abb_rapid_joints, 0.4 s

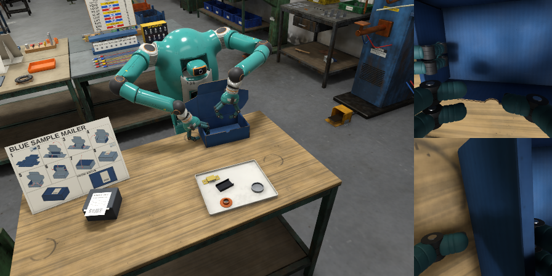R joints 76 61 -86 106 95 -44 -23, 434 -113 843, 5 46 -89, 22 86 46, 27, tips 0 -22 129, 12 22 131, -12 22 131. L joints 92 38 -76 83 101 -75 -41, 483 2 953, -6 -25 -97, 22 94 -25, 32, tips 0 26 131, 12 -23 131, -12 -23 130. Torso joints 486. Base. Camera 1585 -542 1739, -75 30 -59, 41 91 -7
T_ROB_R: MoveAbsJ [75.8,61.3,-86.2,105.6,94.8,-43.5,-22.5], vmax, fine, tool0;
T_ROB_R: g_MoveTo 26.8;
T_ROB_R: Set_thumb [0.0,-22.3,129.3];
T_ROB_R: Set_index [11.5,21.6,130.8];
T_ROB_R: Set_middle [-11.5,21.5,130.5];
T_ROB_L: MoveAbsJ [91.8,37.5,-76.3,83.0,100.7,-74.7,-40.8], vmax, fine, tool0;
T_ROB_L: g_MoveTo 31.8;
T_ROB_L: Set_thumb [0.0,26.3,131.3];
T_ROB_L: Set_index [11.5,-22.7,130.8];
T_ROB_L: Set_middle [-11.5,-22.7,130.1];
Set_torso [485.9];
Set_base [0.0,0.0,0.0];

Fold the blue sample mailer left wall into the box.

T_ROB_R: MoveAbsJ [75.5,61.0,-86.3,105.2,94.9,-43.5,-22.8], vmax, fine, tool0;
T_ROB_R: g_MoveTo 26.5;
T_ROB_R: Set_thumb [0.0,-22.4,129.3];
T_ROB_R: Set_index [11.5,21.8,130.8];
T_ROB_R: Set_middle [-11.5,22.0,130.9];
T_ROB_L: MoveAbsJ [89.8,42.1,-75.7,85.2,101.1,-75.9,-43.4], vmax, fine, tool0;
T_ROB_L: g_MoveTo 29.4;
T_ROB_L: Set_thumb [0.0,23.2,129.3];
T_ROB_L: Set_index [11.5,-23.0,130.9];
T_ROB_L: Set_middle [-11.5,-22.9,130.2];
